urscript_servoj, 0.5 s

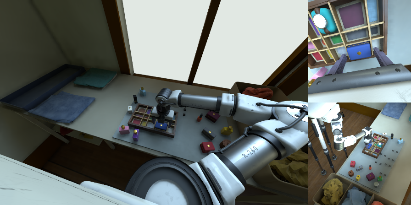R joints 56 105 -98 136 -84 73 78, 570 61 79, 0 1 -100, -1 -100 -1, 82. Torso joints 610. Base. Camera 247 21 621, 65 18 -74, 26 -97 0
servoj([0.9857, 1.8389, -1.7092, 2.3701, -1.4720, 1.2775, 1.3646])
rq_move(65)
set_torso([0.610])
set_base([0.000, 0.000, 0.0000])

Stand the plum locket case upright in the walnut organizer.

servoj([1.1584, 1.8285, -1.6229, 2.2605, -1.3950, 1.3635, 0.8712])
rq_move(79)
